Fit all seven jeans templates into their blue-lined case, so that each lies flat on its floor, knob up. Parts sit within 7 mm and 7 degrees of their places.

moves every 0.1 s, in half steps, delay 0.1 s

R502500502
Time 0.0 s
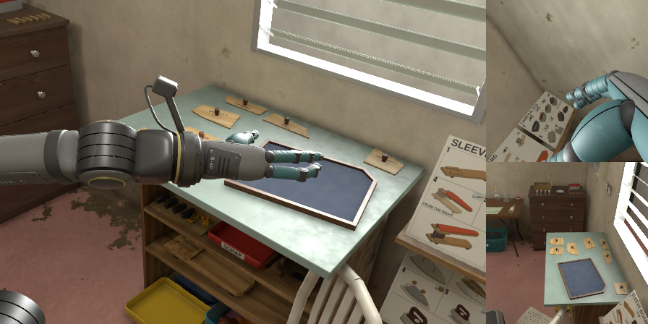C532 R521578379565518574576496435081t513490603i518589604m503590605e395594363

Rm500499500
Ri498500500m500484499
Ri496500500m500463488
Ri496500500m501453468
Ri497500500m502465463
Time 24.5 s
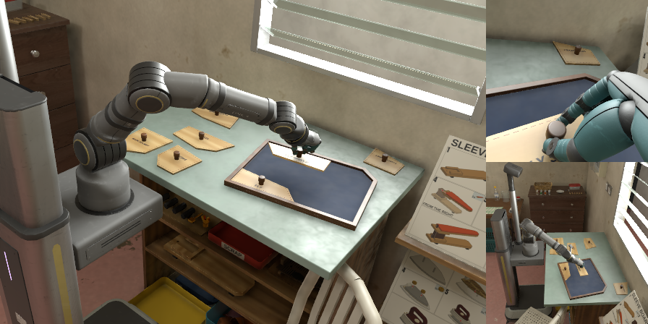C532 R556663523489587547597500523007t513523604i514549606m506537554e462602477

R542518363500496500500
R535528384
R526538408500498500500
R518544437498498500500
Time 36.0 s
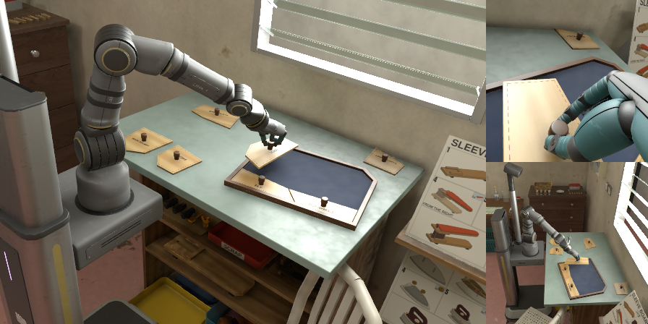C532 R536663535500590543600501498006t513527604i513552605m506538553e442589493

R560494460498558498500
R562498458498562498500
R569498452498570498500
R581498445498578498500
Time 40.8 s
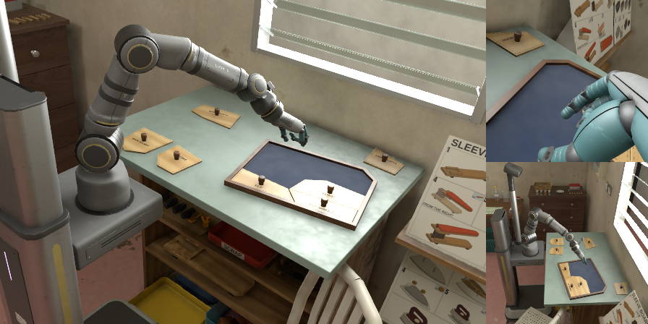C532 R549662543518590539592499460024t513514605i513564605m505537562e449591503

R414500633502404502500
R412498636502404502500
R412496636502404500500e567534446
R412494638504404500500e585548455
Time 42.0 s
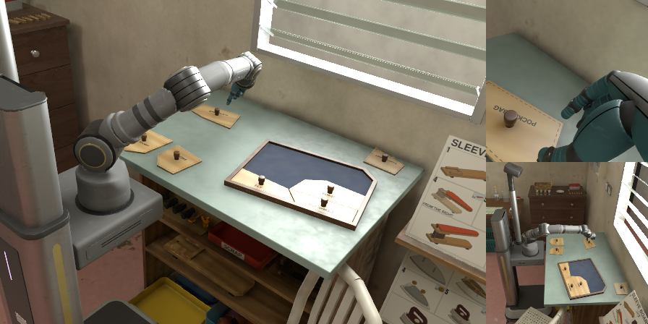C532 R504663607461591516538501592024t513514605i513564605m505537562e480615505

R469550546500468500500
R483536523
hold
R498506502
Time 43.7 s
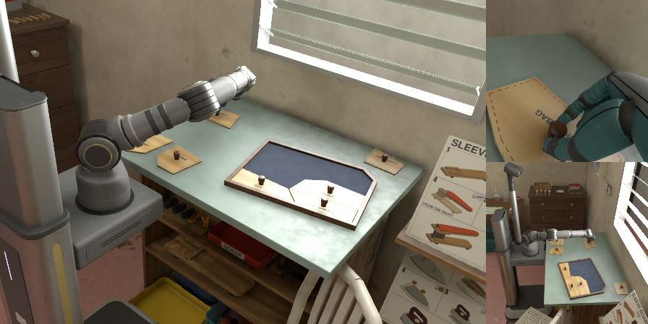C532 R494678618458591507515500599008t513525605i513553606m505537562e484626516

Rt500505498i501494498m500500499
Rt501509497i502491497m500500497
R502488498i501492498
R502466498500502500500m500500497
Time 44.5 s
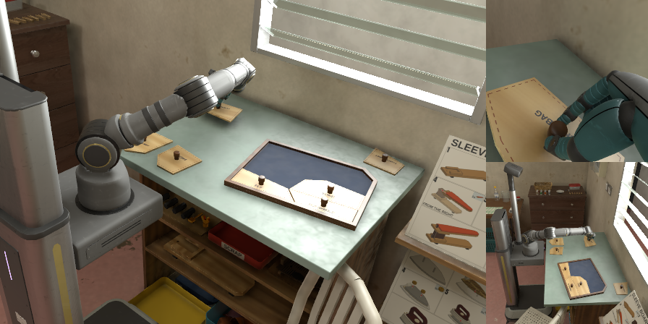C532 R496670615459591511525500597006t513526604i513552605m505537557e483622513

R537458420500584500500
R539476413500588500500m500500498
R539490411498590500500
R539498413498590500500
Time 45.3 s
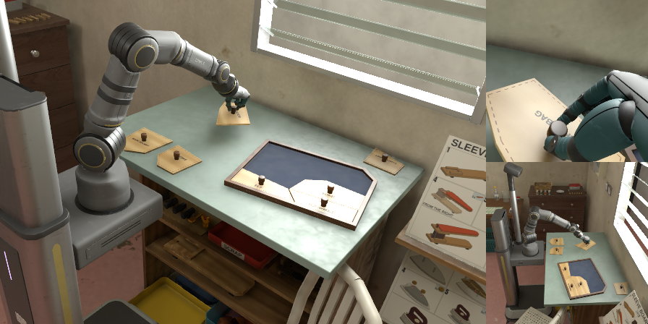C532 R508663590485591539594500534006t513526604i513552605m505538553e448591504

R532494432500574498500
R534494430500578498500
R536496426498584498500
R539496423498590498500
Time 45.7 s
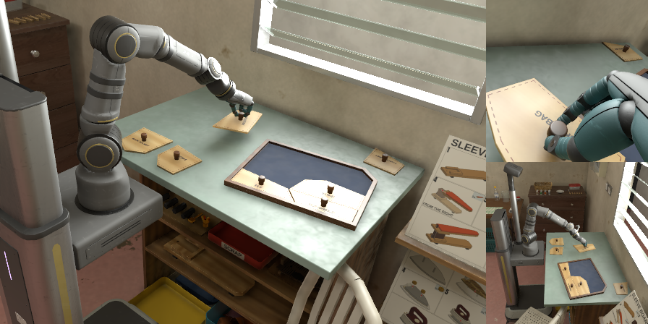C532 R514663578503590543600501492006t513526604i513552605m505538552e438588507

R541498421498592498500
R541498421498592498500
R541498421498592498500
R541498423498592498500e553516517
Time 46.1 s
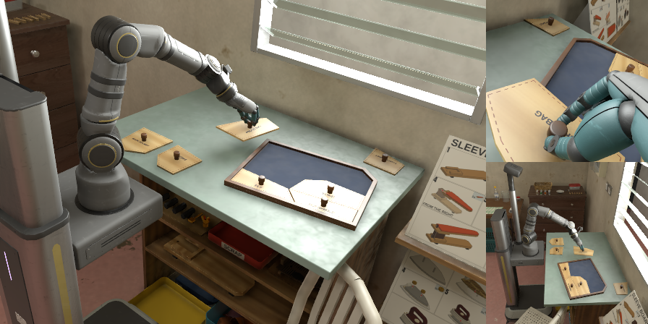C532 R521662565523590536583501444006t513526604i513552605m505538552e438588508

R541500423496592498500
R541500423496592500500
R541500423498592500500
R542502425498592500500
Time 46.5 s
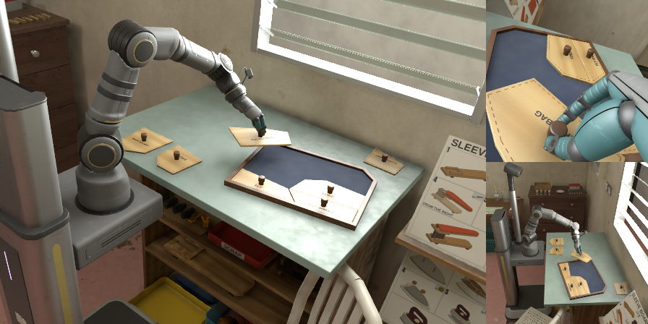C532 R528662552538590519544500410006t513526604i513552605m505538552e447591511

R540508427498590500500
R538514432498584500500
R534526440498572500500
R529536450498560500500
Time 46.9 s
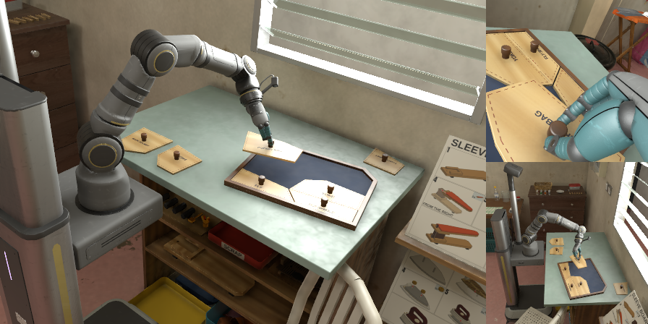C532 R535663539542591498496500400006t513526604i513552605m505538552e458597515

R522544463498544500500
R513544477
R505534490500512500500
R502520496
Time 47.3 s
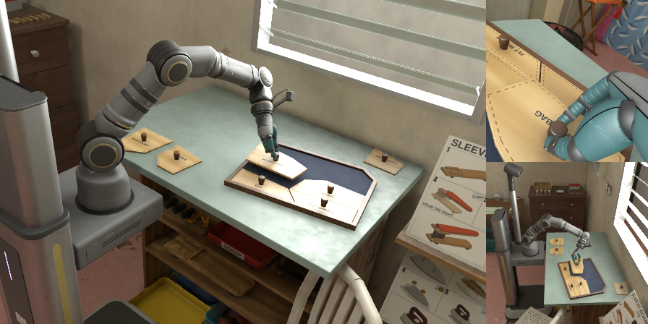C532 R538670533541591488473499404006t513526604i513552605m505538552e466603518

hold
hold
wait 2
R500504502496502500500
R500508504492504500500
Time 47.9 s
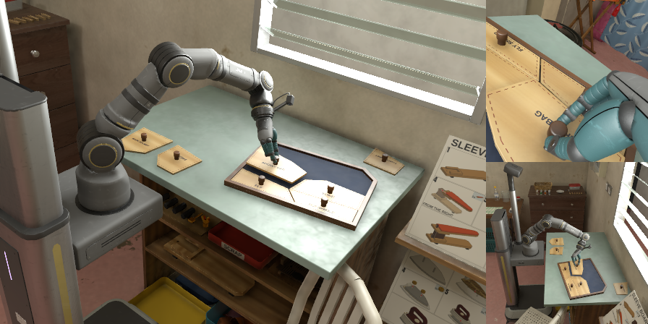C532 R538672533540591488472499404006t513526604i513552605m505538552e467604518

R500514504
R500518502
R498516498
R496512494
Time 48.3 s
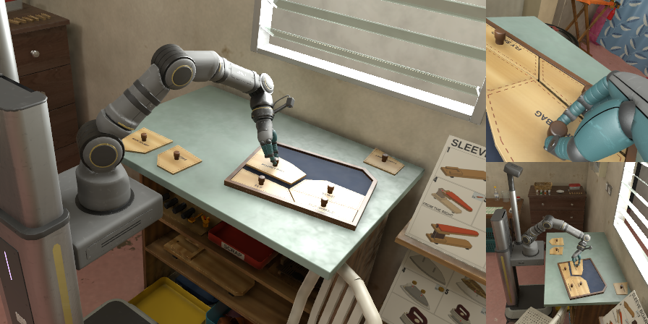C532 R538674533540590484470496405006t513526604i513552605m505538552e468606520

R489508491
R485504487e495490486
R487502489t500507498i501492497
R494502492
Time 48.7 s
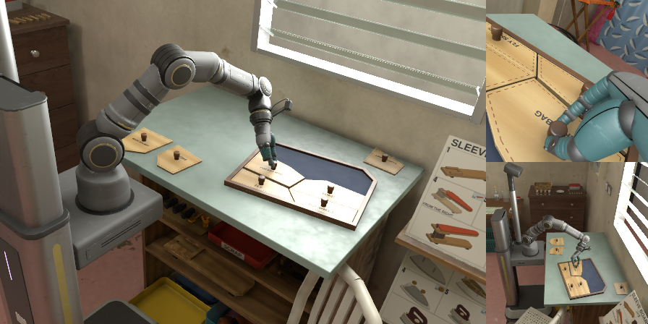C532 R537676532540590484470496405006t513526604i513552605m505538552e468606519

hold
hold
hold
hold
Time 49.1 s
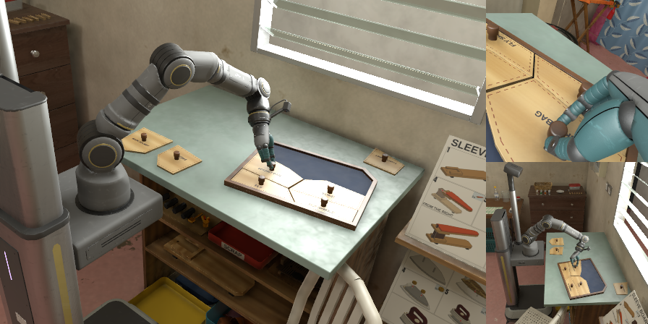C532 R536676531540590484470496405007t513526604i513551605m505538552e468605518

hold
Rt500504499i500496499
R500500500500500498500t500499500i500499500
R500500500500500496500i500501500
R500498500t500498500i500501500
R500488500t500498500i500502500
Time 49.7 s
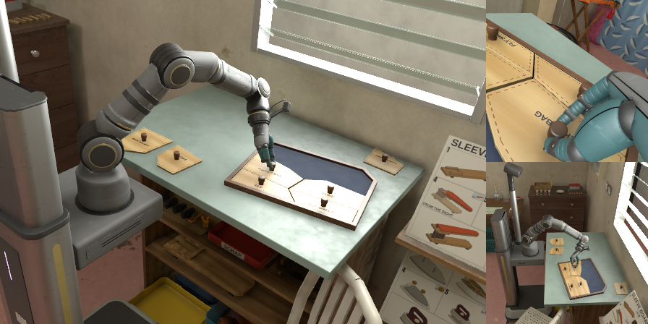C532 R536676531541590484470496405008t513524604i513553605m505538552e468605518

R502474502498498498500t500497500i500503500
R519454509498488496500t500492500i500509500m500499504
R543442519500476492500t500487500i500514500m500500504
R578444533501454486500t500483500i500517500m500498506
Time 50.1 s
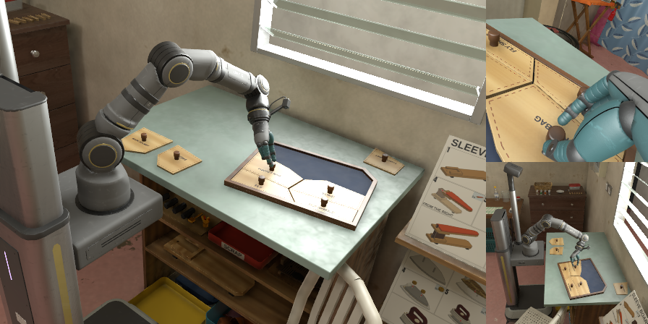C532 R537673531542589484471496404014t512521604i513557605m505538553e466604518

R607456546503438480500t500482500i500518500m500499506
R626474554505424476500t501484500i500518499
R636488558509418475500t500485499i500516498m500500503
R640496560511416475500t500489498e529518480
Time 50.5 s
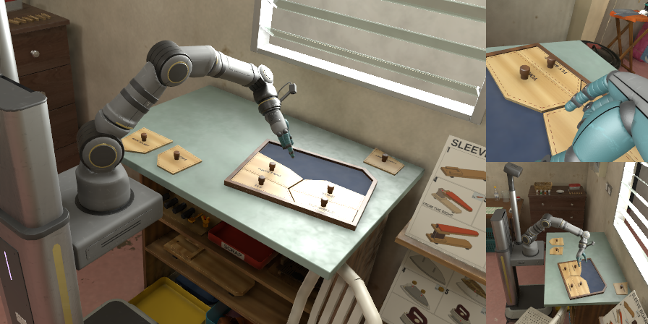C532 R552665538553585499500499400045t513500605i513579606m505536561e466604518

R642500559515414475500t500494499
R644500559517414477500
R642502559519414481500t500499500
R638508558521418483500
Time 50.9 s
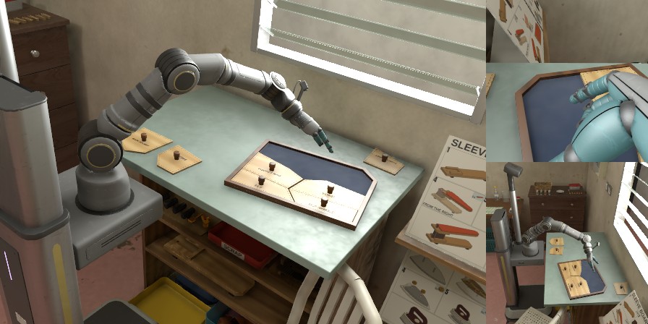C532 R575665549556577531546502411061t513490603i513589604m505536562e472608515

R628516554521424485500
R607522542519438487500
R582528525515454489500
R555536509511472491500
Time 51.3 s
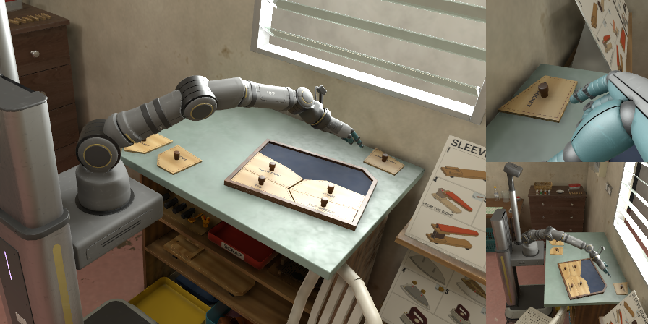C532 R595667560541569560579506439061t513490603i513589604m505536562e485624511

R534540500508484494500
R518532497
hold
hold
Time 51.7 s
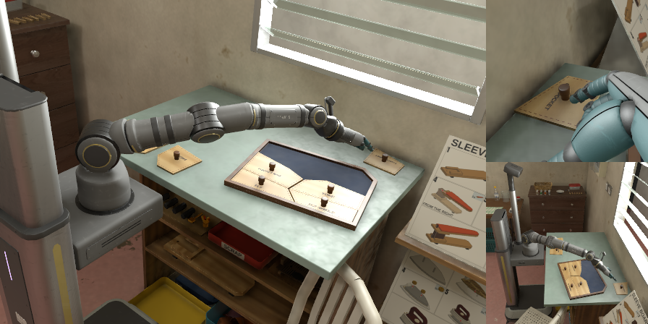C532 R602672561535565568586506450061t513490603i513589604m505536562e489638511

hold
hold
R498512502
R498524502
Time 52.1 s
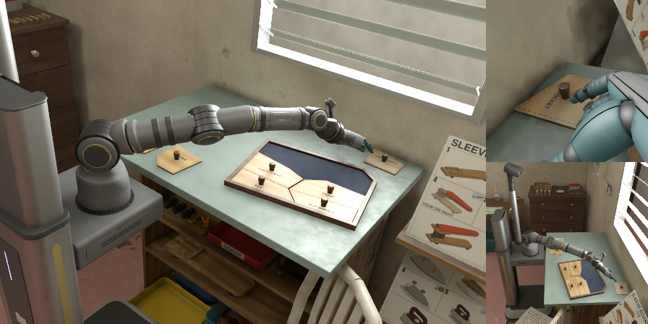C532 R602673561535564568587505450061t513490603i513589604m505536562e489639511

R498532504
R498534504
R498530502
R500522500
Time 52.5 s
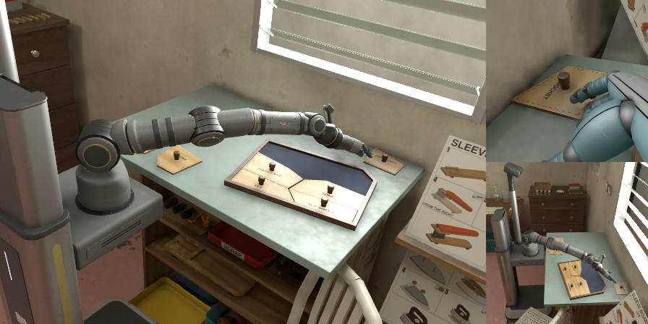C532 R602678562535564568587506450061t513490603i513589604m505536562e490640511

R500516500
R500512500
R496508502
R492506504500498500500
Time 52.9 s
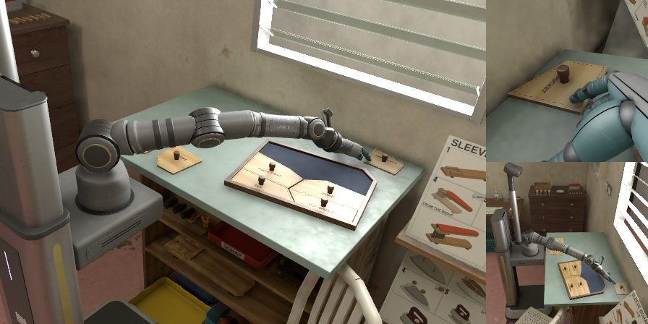C532 R602681562535564568587505450061t513490603i513589604m505536562e490641511

R485504509
R477502513498496502500
R463502518i498497501e491454489
R451500523496494504500i498496501e485442491
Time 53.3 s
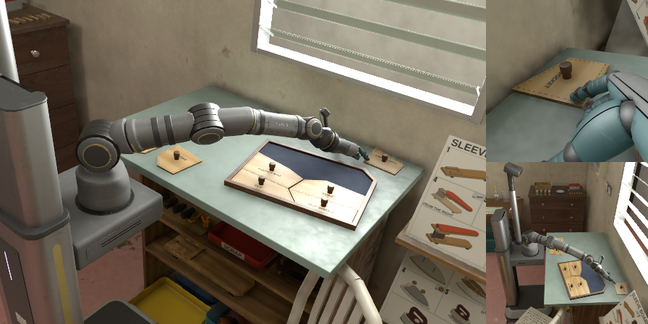C532 R599681563535564568587505451062t513490603i514592603m505536562e489638511

R436500530496494504500e476428499
R424500537494492504500
R412498539494492504500i500501500
R404498542492490506500
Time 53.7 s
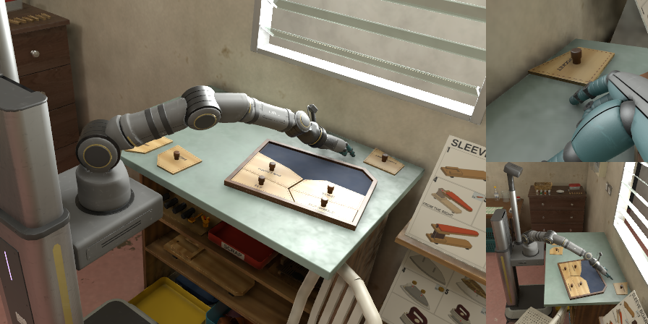C532 R589681568531567568589505454060t513490603i512588604m505536562e486628511

R399500544492490506500
R395500546490490507500
R393500549490490505500
R393498549490490505500e440444530
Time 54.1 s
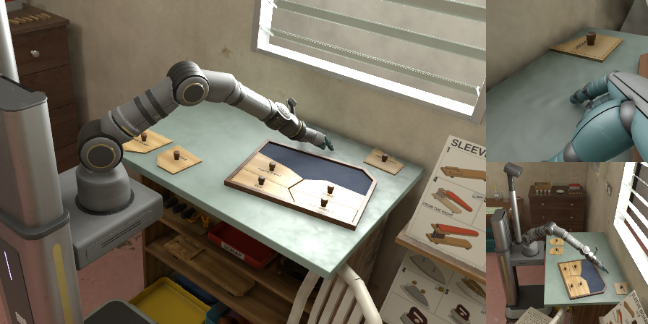C532 R573681575525570566591506459061t513490603i512589604m505536562e477615517

R391498549492488504500e443452521
R393498549492488504500e449458513
R391500549492488504500e451462511
R393500551490490505500
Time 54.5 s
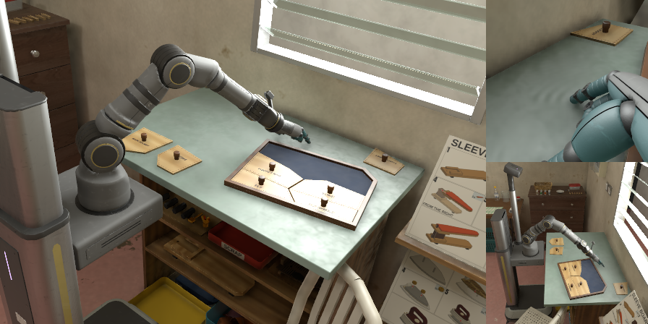C532 R555681583520574565593506464061t513490603i512589604m505536562e468606521

R393502551490490505500
R395502550490490505500
R399502546490488503500
R404500544492490502500
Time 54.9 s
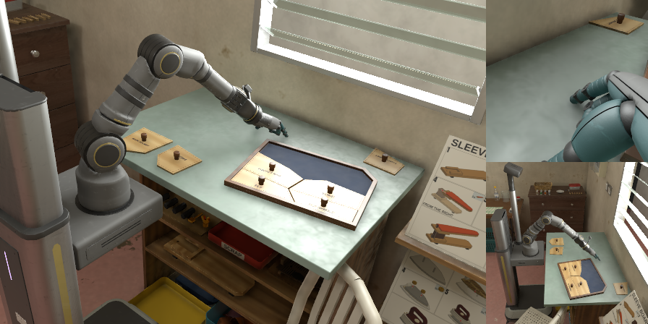C532 R538681592515577562595506469061t513490603i512589604m505536562e460601523

R416500539494490502500
R428500532494492502500
R443500525494494502500
R457498521
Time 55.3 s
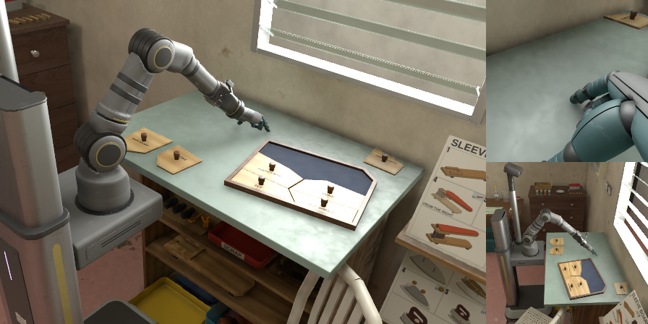C532 R524681598511580559596506474061t513490603i512589604m505536562e455598524

R471498514
R481498509498498500500
R490494505
R496488502
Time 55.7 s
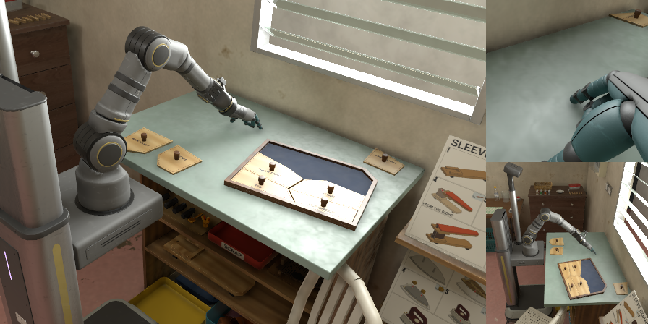C532 R519681600510581558597506475061t513490603i512589604m505536562e453598524

R500476502
R500464500
R502454500
R500454500
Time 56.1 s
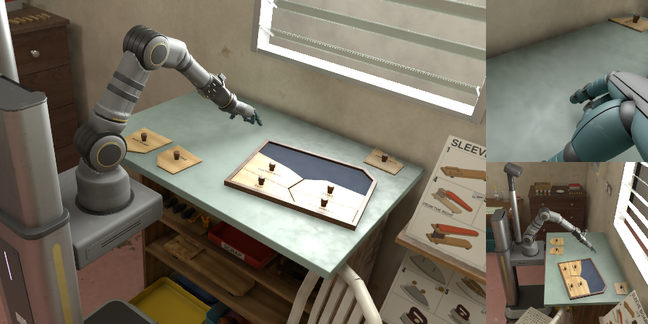C532 R518677600510581558597506475061t513490603i512589604m505536562e452597523

R500466500
hold
hold
hold
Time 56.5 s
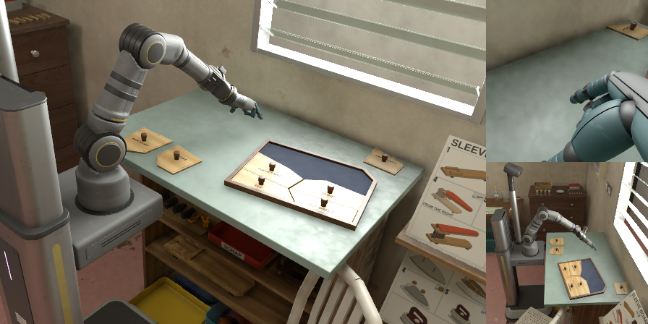C532 R518672600510581558597506475061t513490603i512589604m505536562e450595521

hold
Ri503502499m499498500
Rm499501503
Rm499501503
Ri503502499m500501503
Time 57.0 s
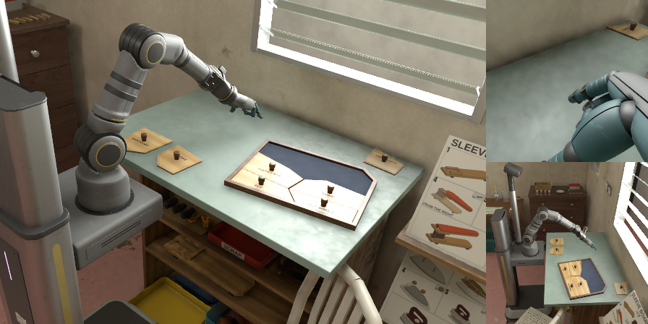C532 R518672600510581558597506476060t513490603i515588604m505536563e450595521

Rm500501503
Ri503502499m500501503
Ri503502499m500501503
Rm500501503
Ri501502499m500501503
Rm500501503
Ri500502499m500501503
Rm500501503
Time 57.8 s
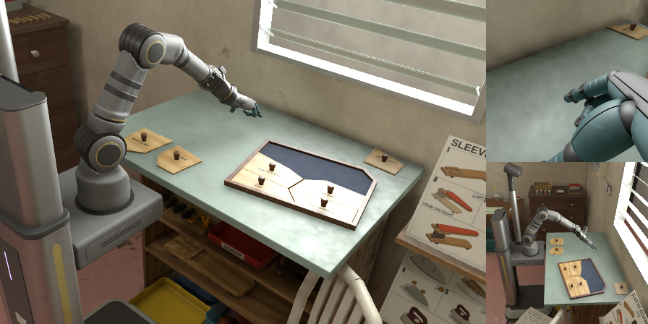C532 R518672600510581558597506476060t513490603i519585606m504538571e450595521

Ri500502499m500502503
Rm500502503
Rt504502501i500505499
Rt527518502i501512495m500507513
Rt547544492i502525487m500530528
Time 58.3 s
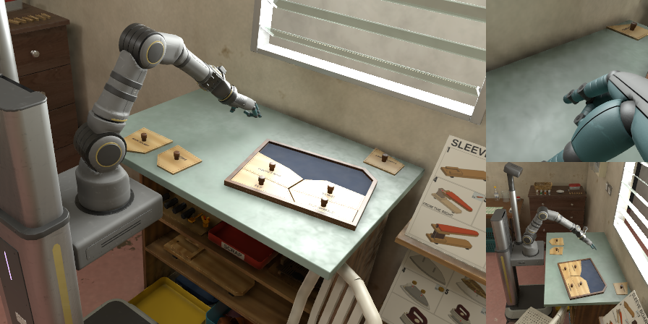C532 R518672600510581558597506476060t513490603i519585606m504540575e450595521

Rt545567475i503527482m499565523
Rt515575461i502523482m499578498
Rt488559466m499557483
hold
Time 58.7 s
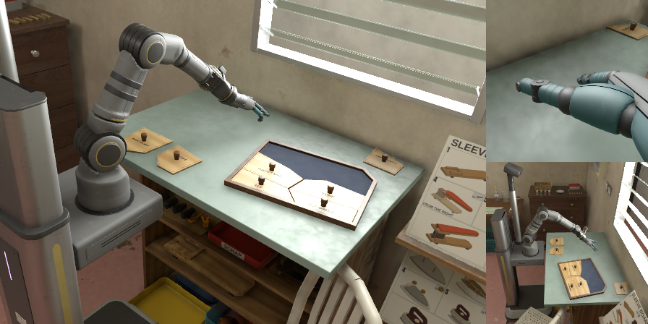C532 R518672600510581558597506476041t567553583i522613590m504601604e450595521

Rt488512493m500509492
Rt493504498i501503497m500503497
R502502500t496502500
R502514500i501502497e504516496
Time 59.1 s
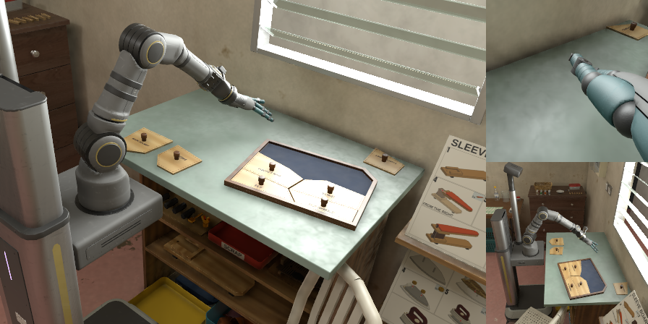C532 R518672600510581558597506476026t549586563i522619584m503629586e450595521

R502528500i500502497e504528496
R500532500t500501499i500501499e502536496
R500524500
Rt501500499i500499501
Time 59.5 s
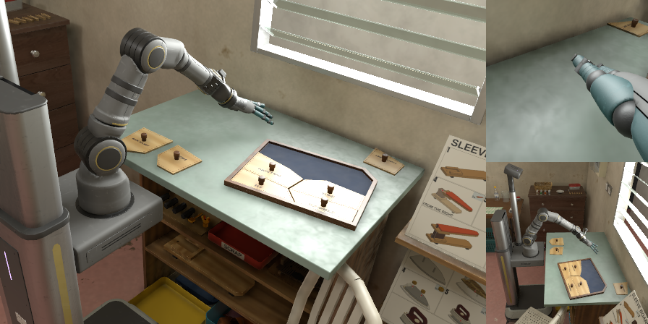C532 R518675600510581558597506476026t547587563i523621581m503629586e451599520

Rt499500500i500500499
Ri500500499
Ri500500499
Ri500500501
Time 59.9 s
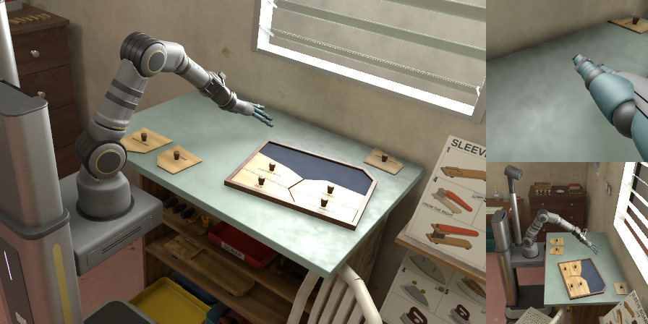C532 R518677600510581558597506476025t546587563i523621581m503629586e451600520

Rt501500500
B502499500
Ri500499500 B506496500
B510493500
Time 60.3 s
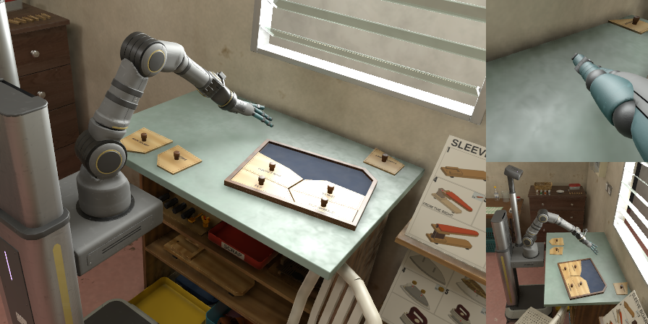C532 R519677600510581558597506476025t547587563i523621581m503629586e451600521

R504500500 B509493500
hold
Ri500499500
hold
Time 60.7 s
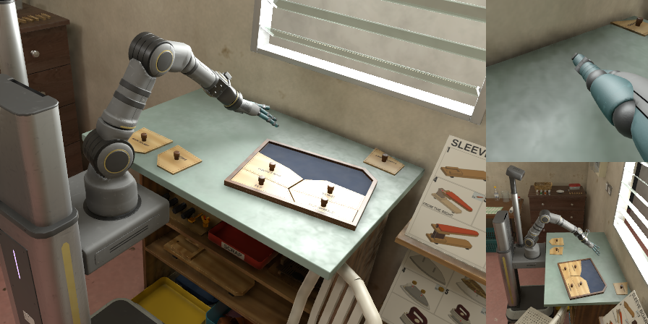C532 R523677601510581558597506476024t547587563i522618584m503629586e455600522

Ri500503497
hold
hold
R514496493i500500499
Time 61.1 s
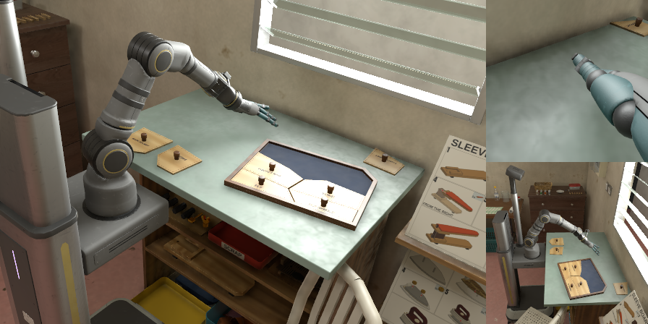C532 R522677601510581558597506476024t547587563i522619583m503629586e454600522

R529492486i500500499
R557486477500502500500
R580484465500504500500i500499500
R605482454502504500500i500503496
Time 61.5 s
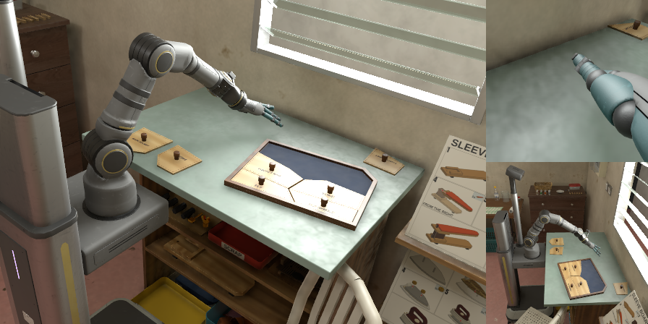C532 R528675599510581558597506475024t547587563i522618585m503629586e456600521

R625482444502506500500
R637482440504506498500
R642484437506506498500
R642486435510504495500e576546463
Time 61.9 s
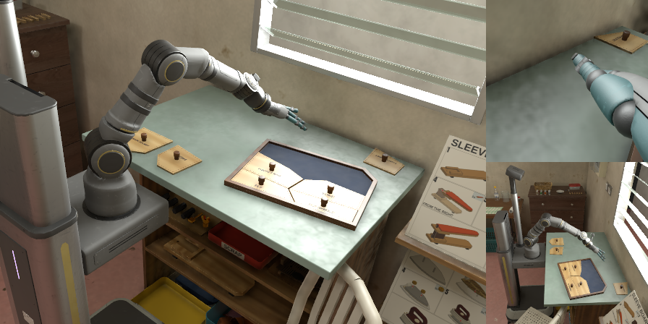C532 R547673591512580558596506472024t547587563i522618584m503629586e463603518

R642490433512504495500i500499500
R642494431518504493500i501502497
R642496431521502491500
R642500431527502488500
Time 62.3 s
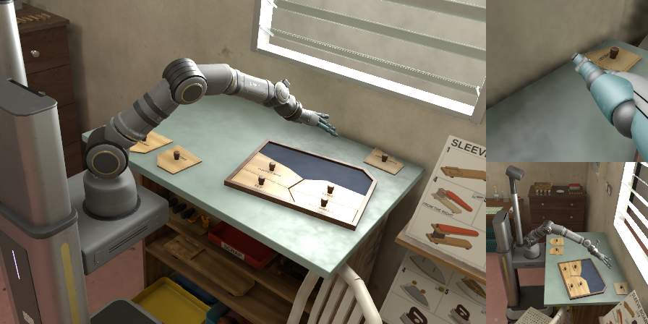C532 R571671580515576564596506471023t547587563i522617586m503629586e476612512

R640504431531502486500i500503496
R636508432535502484500
R628510436539502482500
R605510444535502482500i500499500
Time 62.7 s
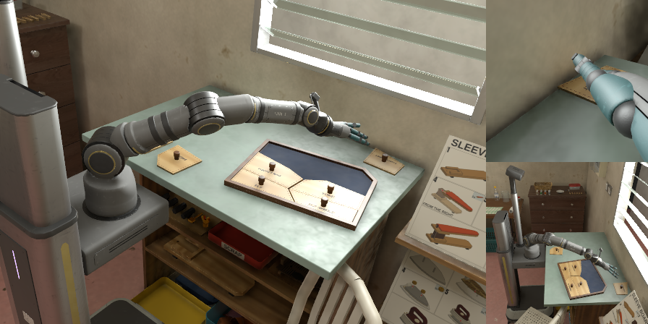C532 R593671571520563575596504472024t547587563i522618584m503629586e489628504

R581512453529502484500i500502497
R552512467521502489500
R533512478516502493500
R519510487
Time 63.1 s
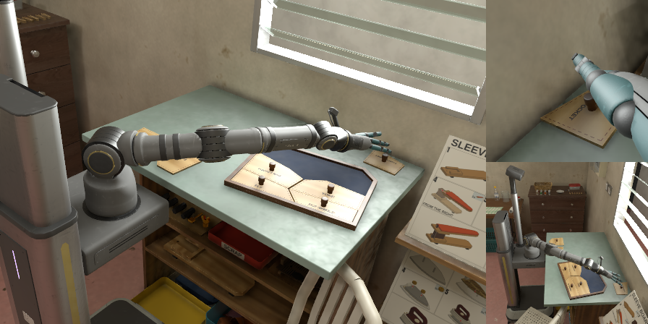C532 R606672564524549584596501472023t547587563i522618585m503629586e495648504

R512506493
R506504498502500498500
R502500502502500498500
hold
